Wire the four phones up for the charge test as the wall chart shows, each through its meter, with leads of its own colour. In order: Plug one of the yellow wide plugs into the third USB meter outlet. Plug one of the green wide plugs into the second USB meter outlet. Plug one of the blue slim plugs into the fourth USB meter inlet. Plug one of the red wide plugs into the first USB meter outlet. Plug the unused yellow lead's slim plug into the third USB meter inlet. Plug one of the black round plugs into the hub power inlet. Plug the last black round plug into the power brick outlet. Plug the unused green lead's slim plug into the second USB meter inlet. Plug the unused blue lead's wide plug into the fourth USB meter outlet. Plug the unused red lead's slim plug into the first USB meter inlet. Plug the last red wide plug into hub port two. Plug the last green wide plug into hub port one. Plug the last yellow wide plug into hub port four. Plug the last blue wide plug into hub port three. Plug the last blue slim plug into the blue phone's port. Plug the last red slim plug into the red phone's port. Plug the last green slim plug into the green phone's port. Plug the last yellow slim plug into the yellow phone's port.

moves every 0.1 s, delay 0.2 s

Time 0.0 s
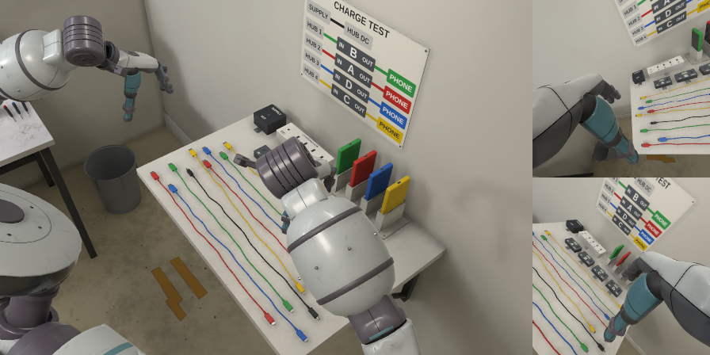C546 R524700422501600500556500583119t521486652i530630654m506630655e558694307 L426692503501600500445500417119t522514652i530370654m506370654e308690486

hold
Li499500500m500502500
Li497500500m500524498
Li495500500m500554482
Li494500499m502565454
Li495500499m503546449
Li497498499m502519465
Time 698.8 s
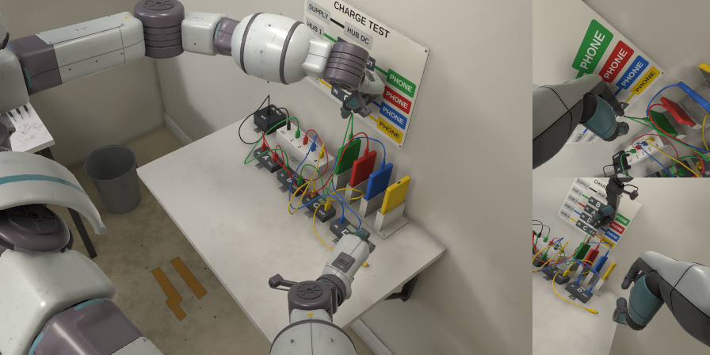C546 R553731407536582544551443564011t524536633i526580635m509554593e509651264 L557701505477593530420500439006t521461653i524423655m508445593e439647512

L500530501e499513499
L504526495e503513494
L508518490e508509490
L509508488
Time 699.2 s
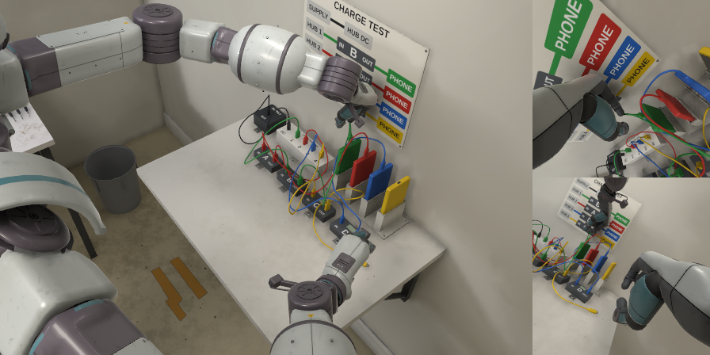C546 R554732407536582544551443564011t524536633i526580635m509554593e509651264 L556711506477593530420500439006t521461653i523423655m508445593e438650512

L506506489
L503504494
hold
hold
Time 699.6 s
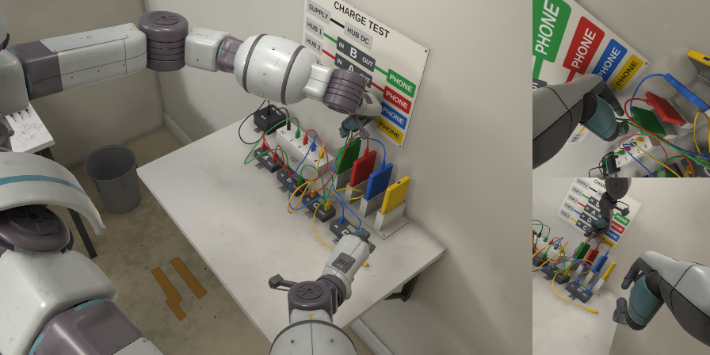C546 R554732407536582544551443564011t524536633i526580635m509554593e509651264 L559715502477593530420500439006t521461653i523423655m508445593e441653508

hold
hold
hold
hold
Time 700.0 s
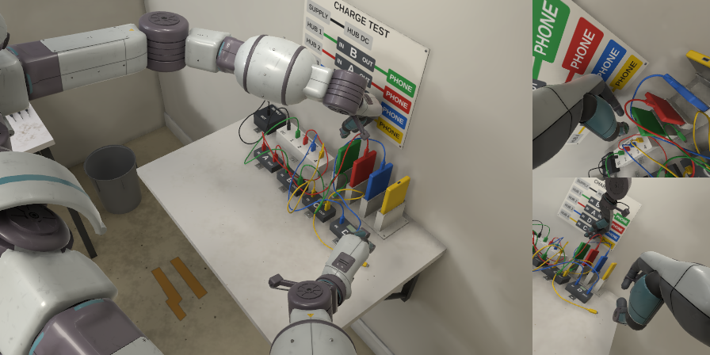C546 R554732407536582544551443564011t524536633i526580635m509554593e509651264 L559715502477593530420500439006t521461653i523423655m508445593e442653508

hold
hold
hold
hold
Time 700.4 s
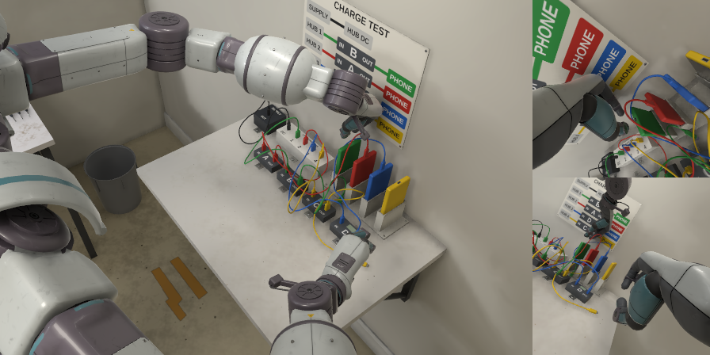C546 R554732407536582544551443564011t524536633i526580635m509554593e509651264 L559715502477593530420500439006t521461653i523423655m508445593e442653508

hold
Lt502492499i503508498
hold
Lt501492499i502508498
Lt501492499i502508497
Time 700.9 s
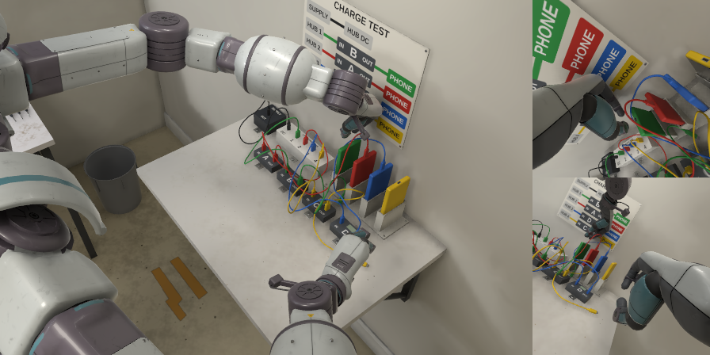C546 R554732407536582544551443564011t524536633i526580635m509554593e509651264 L559715502477593530420500439000t522457653i525427654m508445593e442653508

Lt501492498i502508497
Lt502492498i502507497
Lt501493498i501507497
Li501507497
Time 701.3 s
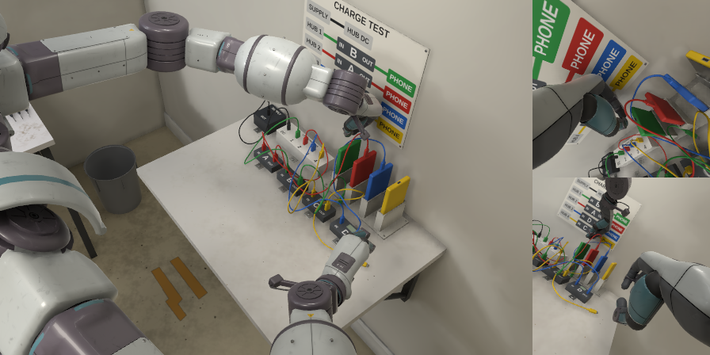C546 R554732407536582544551443564011t524536633i526580635m509554593e509651264 L559715502477593530420500439000t524449652i529434651m508445593e442653508

hold
Li501507497
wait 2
Lt497511501i495490503
Li495489504
Lt498510501
Li497496501
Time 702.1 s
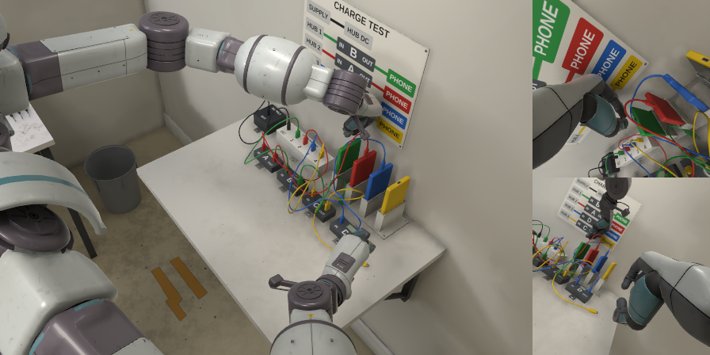C546 R554732407536582544551443564011t524536633i526580635m509554593e509651264 L559715502477593530420500439000t523454652i528430653m508445593e442653508

Li498499500
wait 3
L500499500
L499499501500501499500
hold
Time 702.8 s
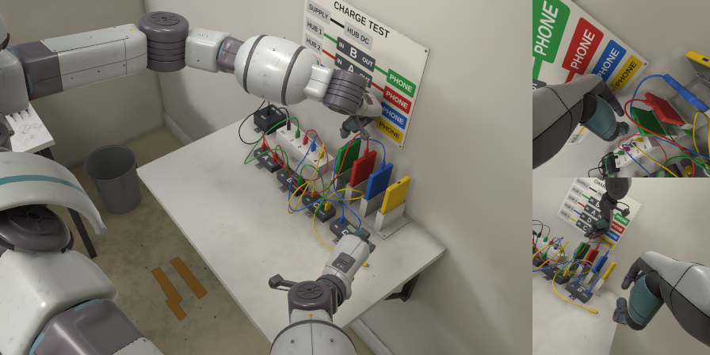C546 R554732407536582544551443564011t524536633i526580635m509554593e509651264 L559715502477593530420500439006t522461653i523423655m508445593e442653508

L499500501
hold
hold
hold
hold
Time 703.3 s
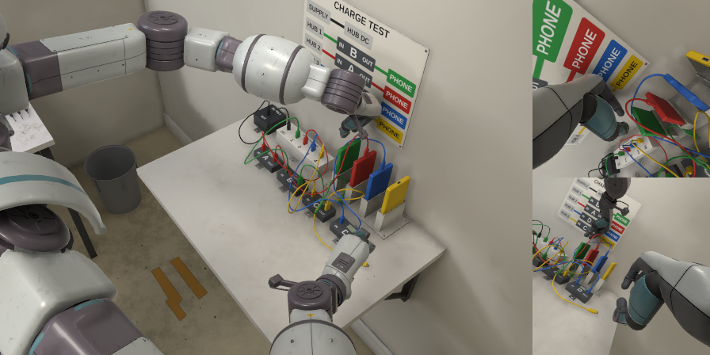C546 R554732407536582544551443564011t524536633i526580635m509554593e509651264 L559715502478593530420500440006t522461653i523423655m508445593e441653509

L501491498t500503501i500498500
L503481495
L502468490t500502500i500498500
L497463484e502481502
L482466479500502496500e487485516
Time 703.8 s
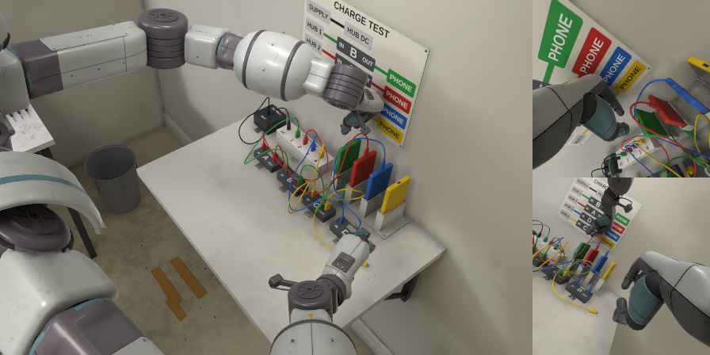C546 R554731407536582544551443564011t524536633i526580635m509554593e509651264 L560710501478593530420501440009t521463654i523422655m508445593e441652509

L465475476499505491500e469494529
L452487476499506489500e458504536
L448491477499506489500e458507533
L447499477499505489500e458511529
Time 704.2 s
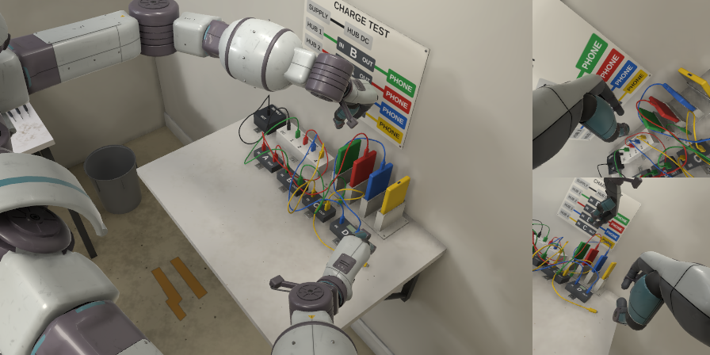C546 R554732407536582545551443564011t524536633i526580635m509554593e509651264 L551698492488594531418507444010t521463653i523421655m508445593e436647514

L448502478499505489500e456512527
L450513484499506489500e453517525
L451527492499507489500e448524523
L457539502499506489500e445528520
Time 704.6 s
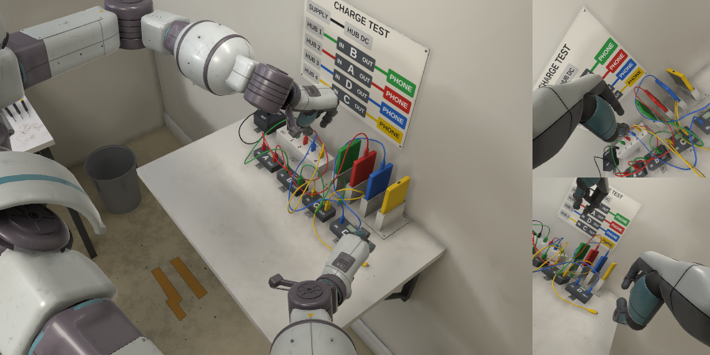C546 R554731407536582545551443564011t524536633i526580635m509554593e509651264 L531696483507595531416522451010t521463653i523421655m508445593e419650527

L462543508499506489500e444528516
L466548511498506490500e443529512
L467549511499506489500e442529509
L467547511499506489500e442526506
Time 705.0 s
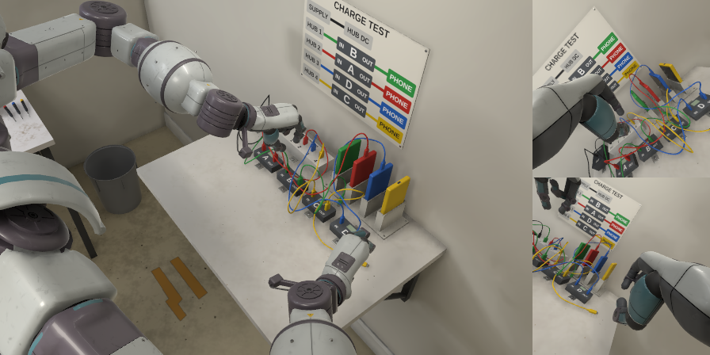C546 R553732407536582544551443565011t524536633i526580635m509554593e509651264 L513714484526592528416536459010t521463653i523421655m508445593e392664536

L466548510499506489500e443525503
L467548511499506489500e444523500
L468547511499505489500e447521497
L472541509499505490500e455517495
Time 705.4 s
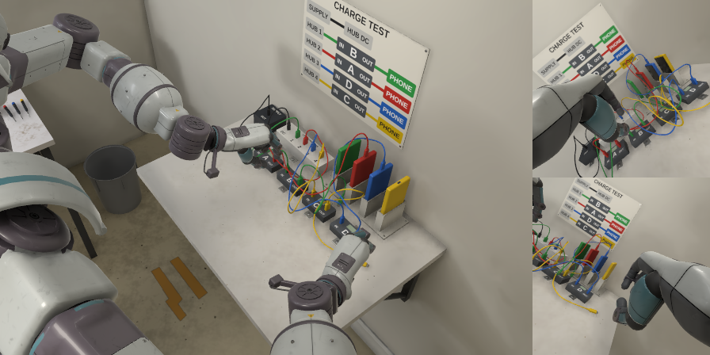C546 R554732407536582544551443564011t524536633i526580635m509554593e509651264 L503730488540588526419547465010t521463653i523421655m508445593e375671538

L478533507499504492500e466513495
L487519504
L495508501500501498500
L500501500
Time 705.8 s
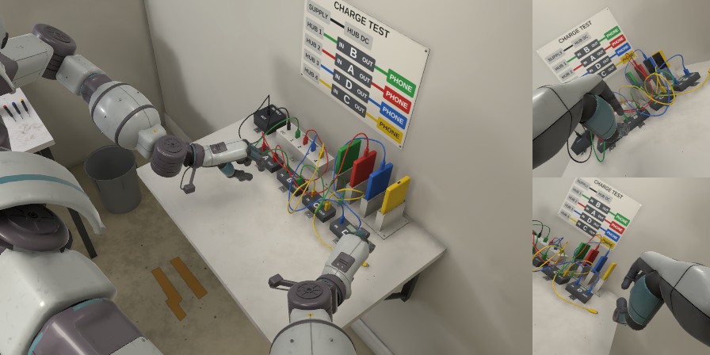C546 R553731407536582544551443564011t524536633i526580635m509554593e509651264 L493745491552582522424557469010t521463653i523421655m508445593e357678536

hold
hold
hold
R498497509495495502500t500503500i500497500
R496494517489489504500t500504500i500496500
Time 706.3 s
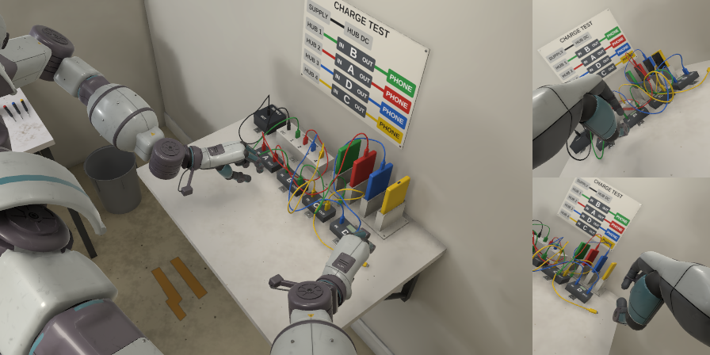C546 R554732407536582544551443564011t524536633i526580635m509554593e509651264 L492746491553582522424557470010t521463653i523421655m508445593e355679536

R496491521487487505500t501500500i500500501 L501500500
R496492518488488505500t500501499i500498499m500500499
R495493517489489505500t500501500i500498500m499500500
R495493516490489505500t500499500i500499500
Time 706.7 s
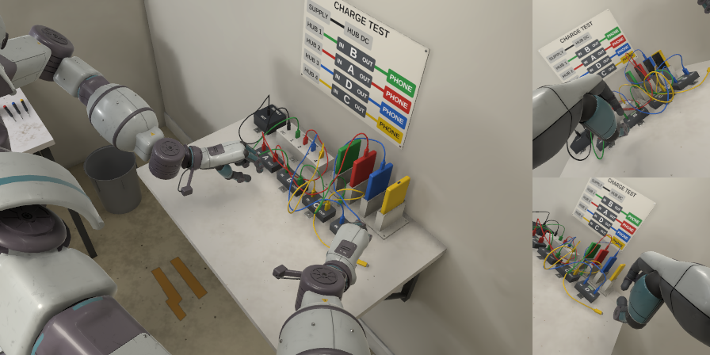C546 R552730413527589537544455578007t524538633i526578635m509554593e514648268 L492746491553582522424557470010t521463653i523421655m508445593e355679536

R495493516489489505500t500499501m500500501e517485521
R496493517489488505500t500500501i500499500e518485524
R495494519488488505500t500503499i500497499m500500499e520484528
R495494520488488505500t500503500i500499500m500500501
